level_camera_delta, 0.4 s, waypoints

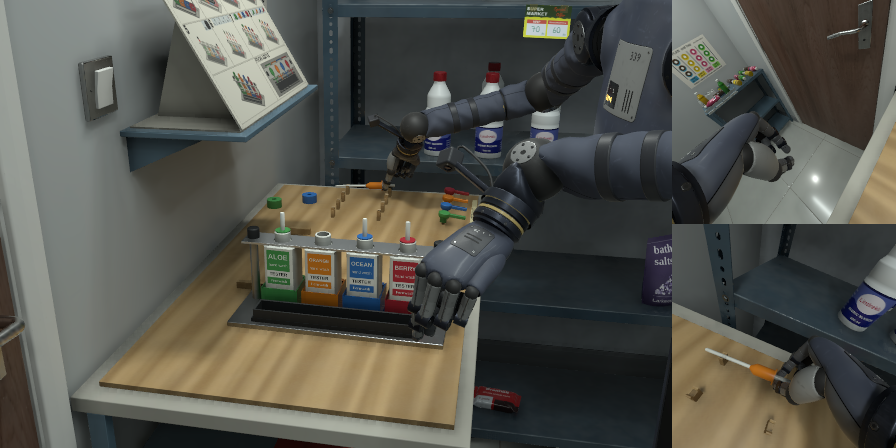R 129 569 1800, -33 94 7, 21 0 98, 0, tips 16 37 125, 16 55 125, 7 44 68, -10 41 59, -21 41 54. L 100 408 739, -25 97 4, 66 14 74, 0, tips 15 -37 124, 17 -57 126, 6 -44 74, -10 -40 66, -21 -39 60. Base. Camera 610, 0 35 94, 100 1 0

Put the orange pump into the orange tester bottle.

R498445500489500448501t499506498i501494498m500500500r500500500l500500500 L501500499500500500501t500500500i500500500m500500500l501500500 B500500500
